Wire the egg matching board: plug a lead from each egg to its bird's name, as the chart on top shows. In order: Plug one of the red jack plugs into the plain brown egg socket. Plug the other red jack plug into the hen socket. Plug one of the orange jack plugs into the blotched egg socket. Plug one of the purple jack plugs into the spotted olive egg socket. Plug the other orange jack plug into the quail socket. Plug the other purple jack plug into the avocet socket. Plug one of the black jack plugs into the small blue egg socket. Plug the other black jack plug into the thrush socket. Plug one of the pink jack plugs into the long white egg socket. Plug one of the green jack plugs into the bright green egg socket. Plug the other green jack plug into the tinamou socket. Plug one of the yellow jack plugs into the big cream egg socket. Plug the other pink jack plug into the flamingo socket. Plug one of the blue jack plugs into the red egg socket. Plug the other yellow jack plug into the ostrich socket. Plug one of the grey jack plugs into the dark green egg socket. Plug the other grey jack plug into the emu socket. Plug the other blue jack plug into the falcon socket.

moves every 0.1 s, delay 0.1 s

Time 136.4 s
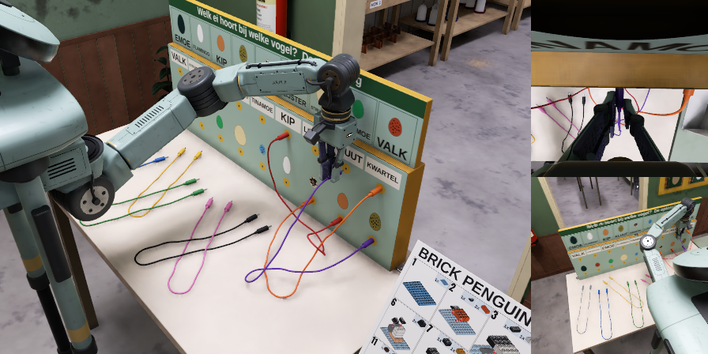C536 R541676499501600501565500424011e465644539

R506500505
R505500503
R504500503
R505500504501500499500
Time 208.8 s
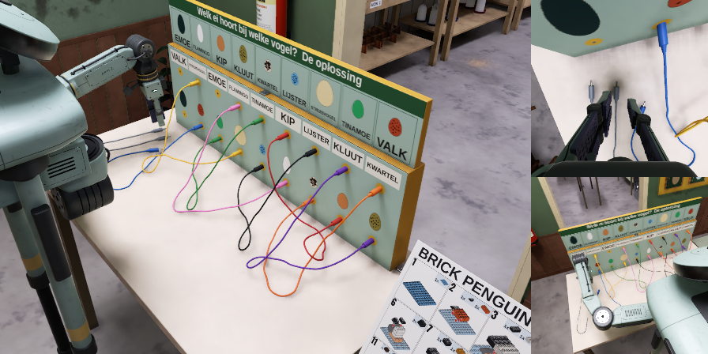C536 R416713628510599505543500410026e350671560

R495518500
R499509500
R500504500500500500500
R500500500
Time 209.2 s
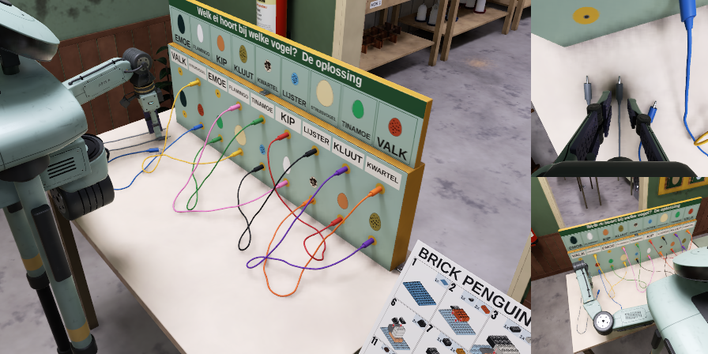C536 R413722628510599504541500409026e348674558

hold
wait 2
R501506500
R501511500
R501513500
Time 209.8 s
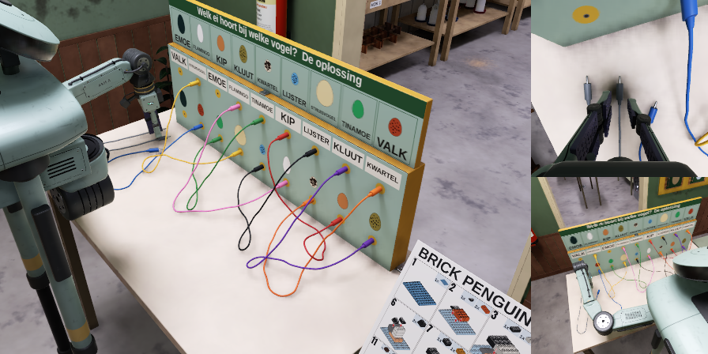C536 R413722628510599505541500409026e347675559

R500511500
R500507500
R500504500500500500474
R500502500
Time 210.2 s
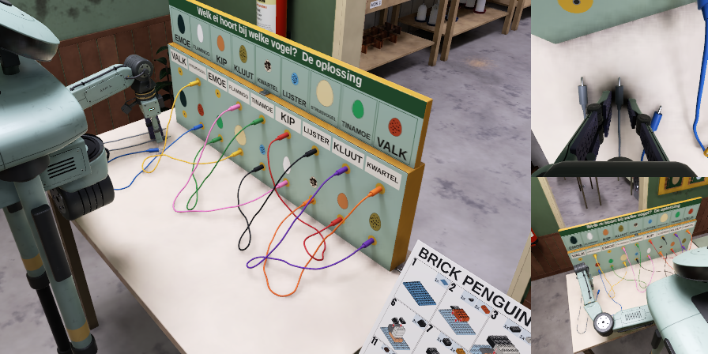C536 R413727628510599504541500409026e347678558

R500502500
hold
hold
hold
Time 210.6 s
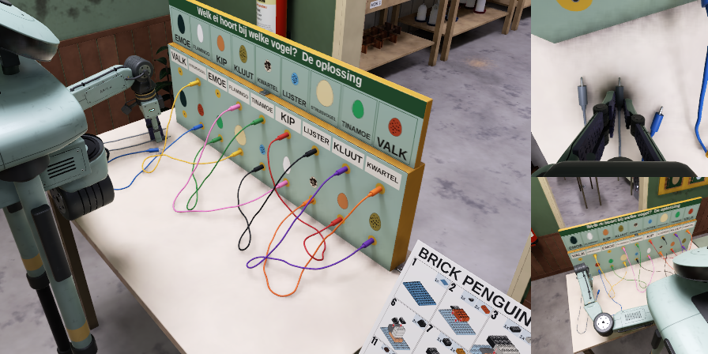C536 R413727628510599505541500409012e347678558

R501495500500499500500
R502489501500498500500
R504482504500495500500
R506479507500491500500
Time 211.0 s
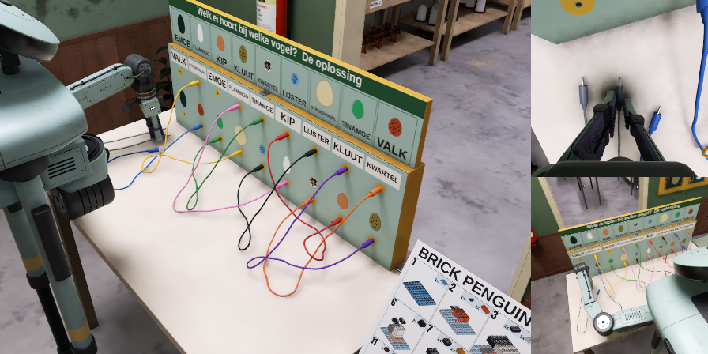C536 R413725628510599505542500409012e348677559

R511479511500488500500e513483508
R515481515500487500500
R517485517500487500500
R517490516500489500500
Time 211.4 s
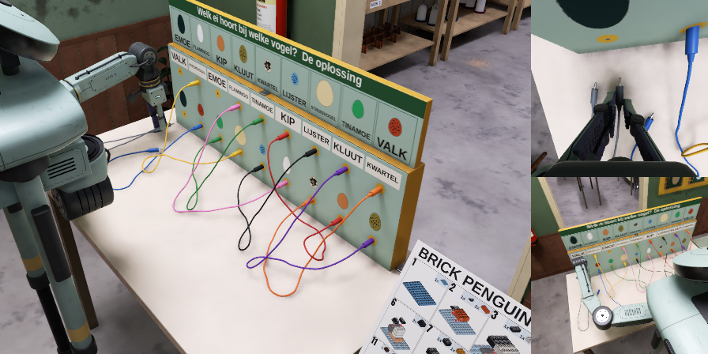C536 R418717633509599506556500417012e353671562

R514495513501493500500
R510498509
R505500505
hold
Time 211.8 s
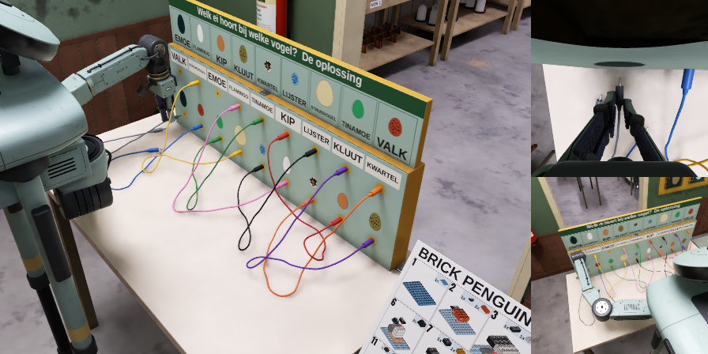C536 R423714638508599507564500424012e361669566

hold
hold
R502500502
R505500504500499499500
R506500505
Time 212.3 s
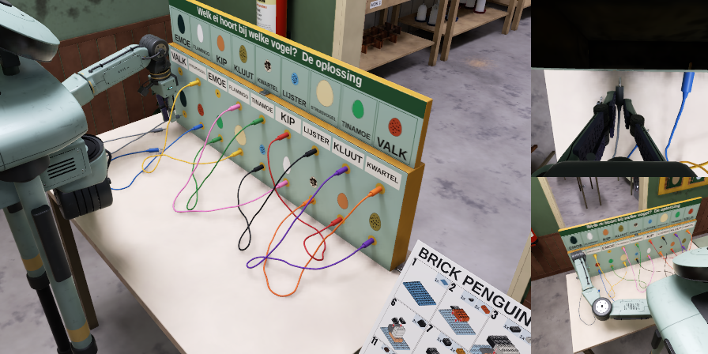C536 R424714639509599507564500423012e362670566

R506500505
R504500504502500498500
R503500503503500497500
R505500504503500497500
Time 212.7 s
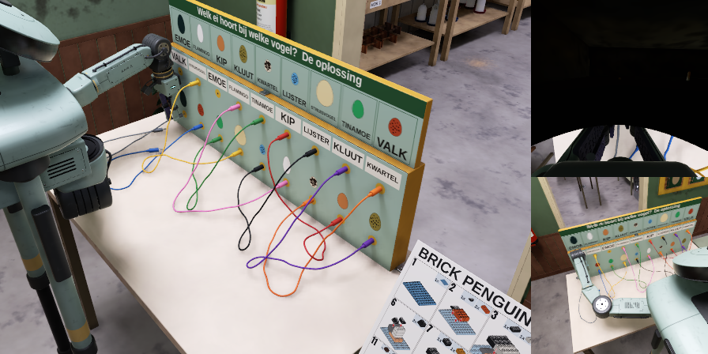C536 R426714641510599508565500424012e364670567

R507500505503500497500
R508499506
R508499506502500498500e504498502
R509499507502500498500e504497502
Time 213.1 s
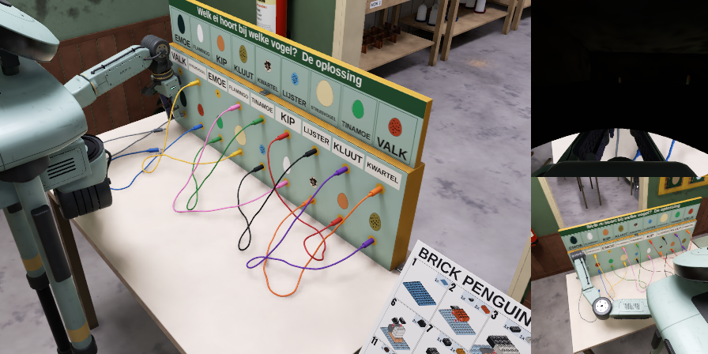C536 R427714642513599510565500424012e363671567

hold
R507500505
R506500504
hold
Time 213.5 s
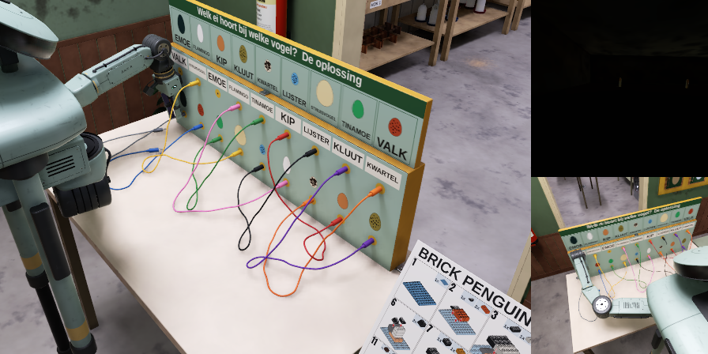C536 R428714643513599510565500424012e364670568

hold
R502500501501500499500
R499500499500500500500
hold
R499500499499500500514
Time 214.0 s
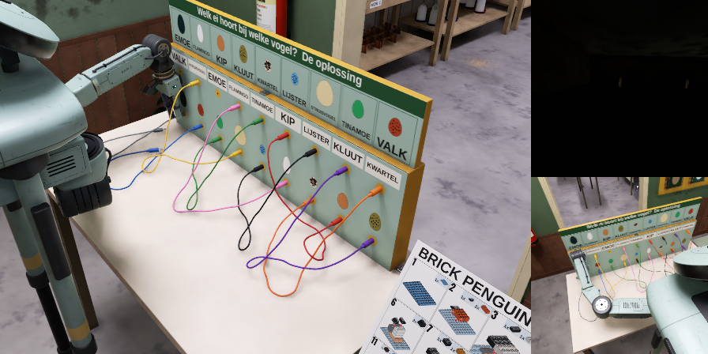C536 R428714643513599511565500424012e364670568

hold
R499500499500500500500
hold
hold
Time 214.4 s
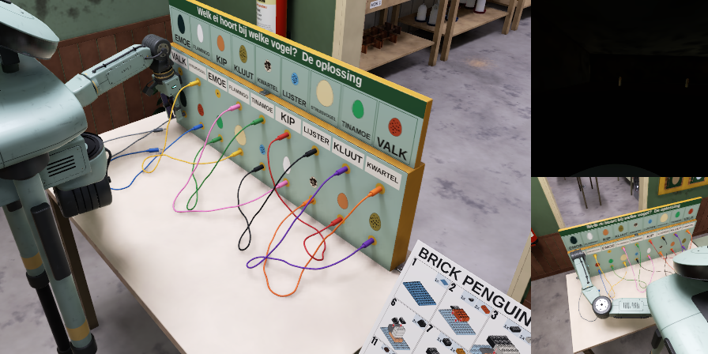C536 R428714642513599510565499424024e364670568

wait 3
R498494500
R495488500499502500500
R488487500499506502500
R482492501498510503500
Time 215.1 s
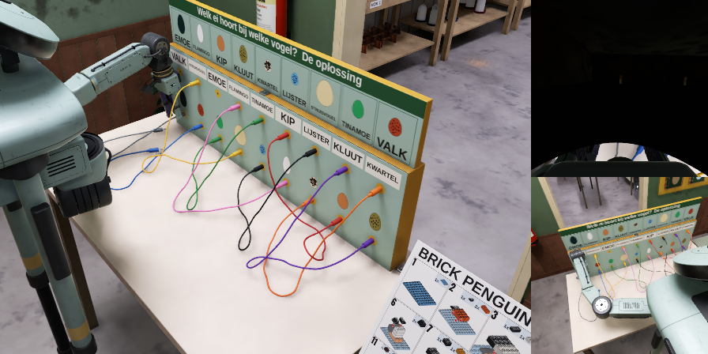C536 R427712642513599510565499424026e363669567

R476500501497513504500
R474507502497515504500
R474513501498516505500e496500499
R477516500498515505500
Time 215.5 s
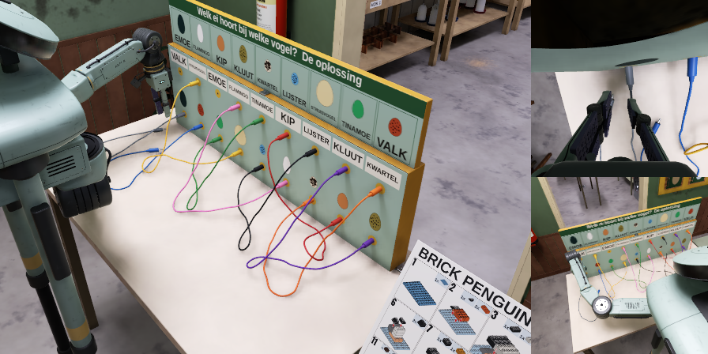C536 R418711643509599504550499413026e362668567

R479517499498514505500
R483518499498512504500
R489517500499507503500
R494514500500503502500
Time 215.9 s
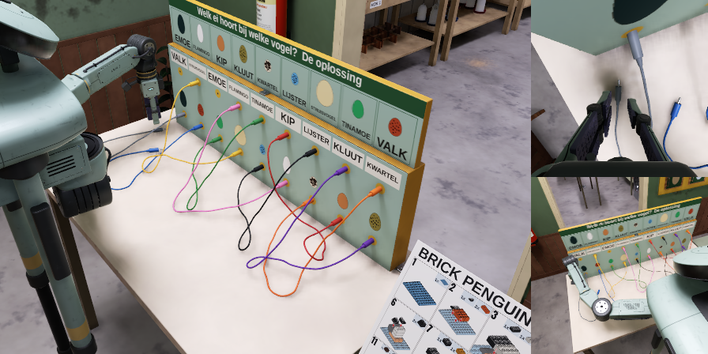C536 R410717643504600500533499406026e361670566

R498508500
hold
hold
hold
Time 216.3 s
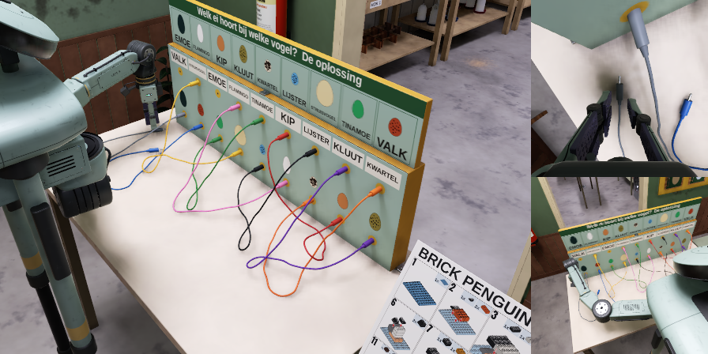C536 R408722643502600500529500404026e360672566

R500506500
R501511499
R500514499
R500510500
R500507500
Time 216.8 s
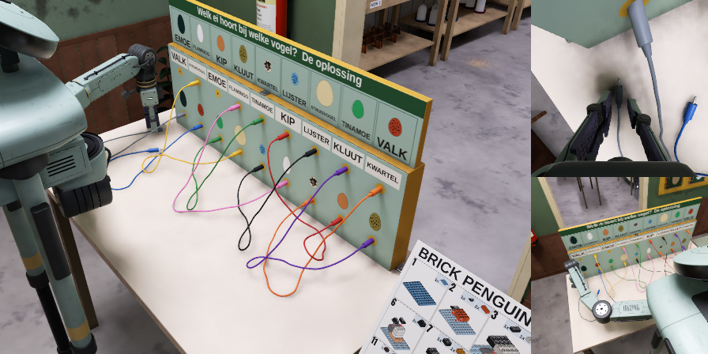C536 R408725642501600500529500404026e360674566

R500505500501500500474
R500503500
hold
hold
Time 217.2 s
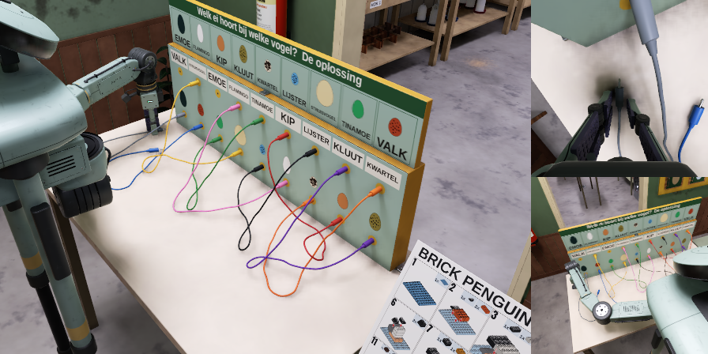C536 R408728642501600501529501404020e359675566

hold
R500501500
hold
hold
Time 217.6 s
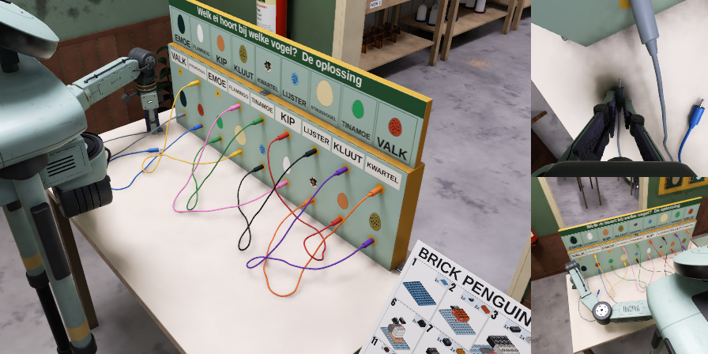C536 R408728642501600501529500404011e359675566

R501493499
R501484498500499500500e500488500
R502472496500498500500e499481498
R503464492
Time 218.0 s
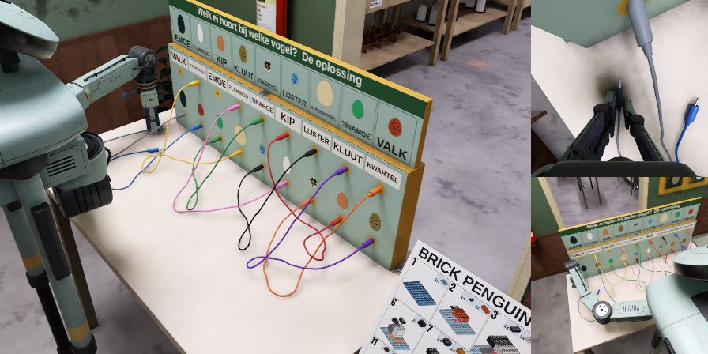C536 R408725642501600501530500404011e359673566

R507457486499496499500
R509455480499494500500
R511454475500493500500e494477494
R512456473500493500500e494468491
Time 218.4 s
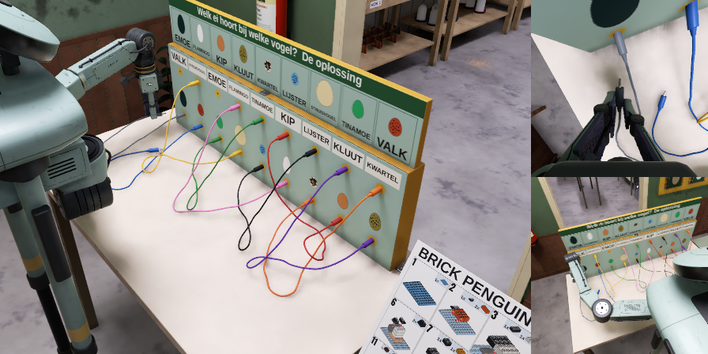C536 R410708636502600501535500406011e358665564

R513458471499493500500e495463488
R514460469499493500500e497469489
R516462468499493500500e498476491
R517464467499492500500e500479492
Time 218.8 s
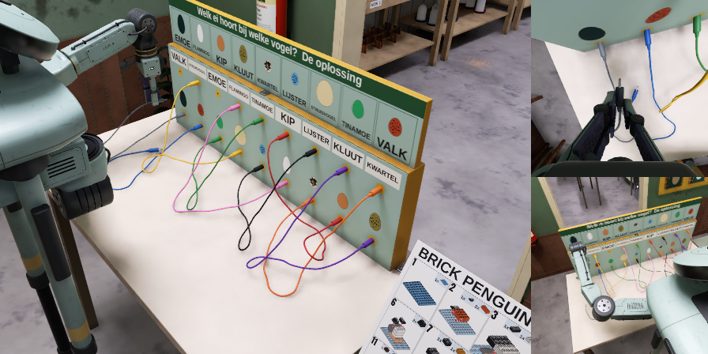C536 R416690624501600502545501410011e355652560

R522465465499492500500e502479493
R527471465499493500500e506481495
R535482469499493499500e512484500
R542493473499493499500e518489505
